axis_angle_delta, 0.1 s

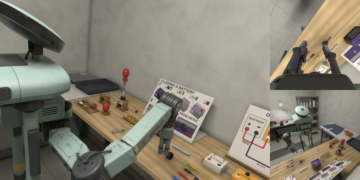R 597 -297 135, 26 17 -95, 68 67 31, 50. Base. Camera -48 -782 647, 63 71 -32, 77 -63 13

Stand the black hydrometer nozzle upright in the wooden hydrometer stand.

position: 2.7 -0.2 -1.1; rotation: 0.39 0.57 -0.73 9.9
base: 0.0 0.0 0.0
